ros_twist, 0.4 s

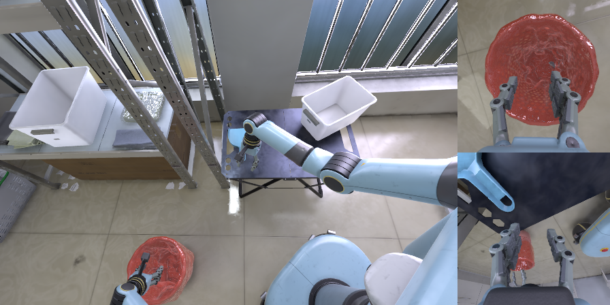R 593 -135 438, -8 29 -95, -97 -25 0, 46. L 583 427 330, 30 -18 -94, -84 -51 -17, 55. Camera 310 131 1287, 40 -26 -88, -69 -72 -9

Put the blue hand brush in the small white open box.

right_twist: {linear: {x: 0.004, y: -0.130, z: -0.003}, angular: {x: -0.07, y: -0.13, z: 0.67}}
right_gripper: {position: 0.046}
left_twist: {linear: {x: -0.018, y: -0.008, z: 0.037}, angular: {x: 0.00, y: 0.00, z: 0.00}}
left_gripper: {position: 0.055}
